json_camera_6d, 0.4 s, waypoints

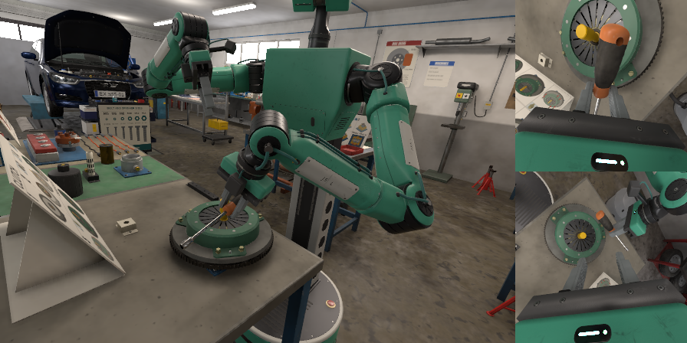R -122 -162 641, 24 97 -5, 24 -11 -96, 50. L -62 82 579, -40 72 57, 75 62 -25, 27. Base. Camera 445, 9 -94 -33
{"right": {"position": [-0.122, -0.162, 0.641], "rotation": [0.940, -0.217, 0.263, 0.245, -0.106, -0.964], "gripper": 0.050}, "left": {"position": [-0.062, 0.082, 0.579], "rotation": [0.533, -0.329, 0.780, 0.746, 0.617, -0.250], "gripper": 0.027}, "base": [0.000, 0.000, 0.000]}

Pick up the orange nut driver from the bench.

{"right": {"position": [-0.071, -0.184, 0.585], "rotation": [0.702, -0.213, 0.679, 0.614, -0.303, -0.729], "gripper": 0.050}, "left": {"position": [-0.044, 0.043, 0.570], "rotation": [0.227, -0.608, 0.761, 0.877, 0.467, 0.111], "gripper": 0.000}, "base": [0.000, 0.000, 0.000]}
